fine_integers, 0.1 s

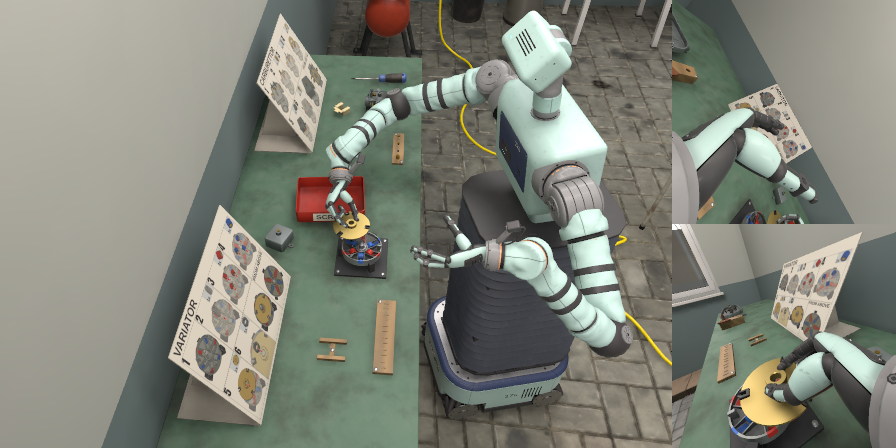R 534 25 110, -40 73 -55, 88 48 0, 13, tips 13 20 104, 13 54 106, 5 37 53. L 408 316 347, 57 -81 15, -81 -53 26, 81, tips 13 10 103, 18 -89 104, 3 -89 105. Base. Camera 710 1135 1290, -9 -68 -73, -99 15 -3
53432,2509,10953,-11315,-19040,-6113,1340,1286,1978,10419,1251,5415,10575,532,3741,5299,40845,31637,34696,15326,-5485,15496,8060,1268,1025,10334,1784,-8897,10429,342,-8946,10526,0,0,0

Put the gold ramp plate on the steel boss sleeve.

51900,4920,10043,-10477,-19406,-5635,0,1432,3407,10040,1460,3966,10132,529,3692,5365,40828,31647,34695,15316,-5490,15500,8060,1267,1025,10334,1784,-8896,10429,342,-8945,10527,2,-16,0
